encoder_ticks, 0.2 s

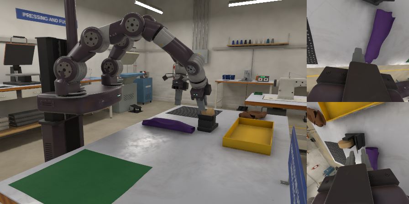R joints -10 44 16 68 45 45 -5, 587 19 1001, 15 54 -83, -23 -80 -56, 22. L joints 5 28 17 99 18 42 -33, 448 177 975, -5 -21 -98, -25 -95 21, 0. Torso joints 741. Base. Camera 622 -949 1195, -26 95 -19, 96 27 0
1934,2547,2231,2825,2564,2564,1991,22,2105,2365,2244,3171,2250,2521,1667,0,741,0,0,2048

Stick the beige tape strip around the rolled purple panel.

1926,2568,2246,2811,2615,2549,1951,22,2105,2365,2244,3171,2250,2521,1667,0,741,0,0,2048
